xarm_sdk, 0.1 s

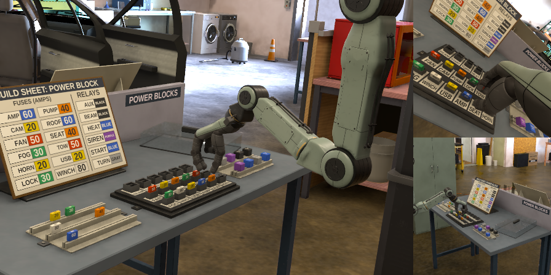R 526 -30 82, 0 1 -100, 100 1 0, 24, tips 20 34 149, 30 77 150, 8 77 150, -13 49 80. Base. Camera -454 1342 613, 57 -78 -25, -80 -60 8
arm.set_servo_cartesian([525.8, -29.9, 81.5, 179.9, -0.3, 90.4])
arm.set_gripper_position(179)
arm.move_thumb(19.7, 34.0, 148.7)
arm.move_index(30.2, 77.5, 150.3)
arm.move_middle(8.0, 77.3, 149.7)
arm.move_ring(-13.3, 48.8, 79.5)
base.move(0.0, 0.0, 0.0)

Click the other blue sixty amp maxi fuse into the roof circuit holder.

arm.set_servo_cartesian([525.2, 23.6, 83.4, 180.0, -0.3, 90.4])
arm.set_gripper_position(180)
arm.move_thumb(19.8, 34.1, 148.7)
arm.move_middle(8.0, 77.0, 149.8)
arm.move_ring(-13.3, 48.8, 79.6)
